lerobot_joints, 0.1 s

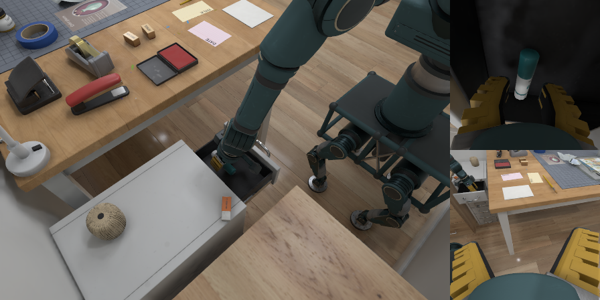R joints 15 42 -1 113 71 48 15, 536 -112 932, 24 85 -46, 97 -18 18, 87. L joints 72 71 0 75 50 15 -122, 299 633 564, 31 0 -95, 0 100 0, 41. Torso joints 108. Camera -29 908 1260, 42 -36 -83, -66 -75 -1
{"right_j1.pos": 14.6, "right_j2.pos": 41.7, "right_j3.pos": -1.4, "right_j4.pos": 113.5, "right_j5.pos": 70.5, "right_j6.pos": 47.6, "right_j7.pos": 15.3, "right_grip.pos": 100, "left_j1.pos": 72.1, "left_j2.pos": 71.2, "left_j3.pos": 0.1, "left_j4.pos": 74.9, "left_j5.pos": 50.1, "left_j6.pos": 14.7, "left_j7.pos": -122.0, "left_grip.pos": 47, "t1.pos": 107.6}

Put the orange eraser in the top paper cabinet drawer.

{"right_j1.pos": 14.6, "right_j2.pos": 41.8, "right_j3.pos": -1.4, "right_j4.pos": 113.4, "right_j5.pos": 70.5, "right_j6.pos": 47.6, "right_j7.pos": 15.4, "right_grip.pos": 100, "left_j1.pos": 70.2, "left_j2.pos": 63.2, "left_j3.pos": -1.3, "left_j4.pos": 83.0, "left_j5.pos": 48.9, "left_j6.pos": 13.9, "left_j7.pos": -120.4, "left_grip.pos": 45, "t1.pos": 107.7}
